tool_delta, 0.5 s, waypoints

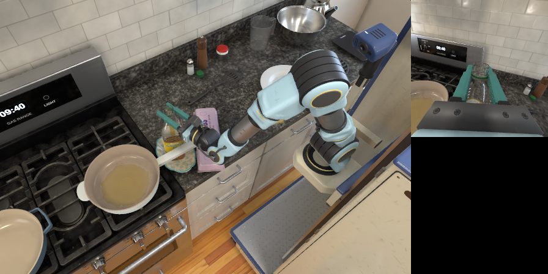R -136 715 619, -76 -2 65, 65 -6 76, 33. Camera 1895, 0 82 58, 100 0 0

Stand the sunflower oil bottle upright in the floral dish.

R489497500500500500467
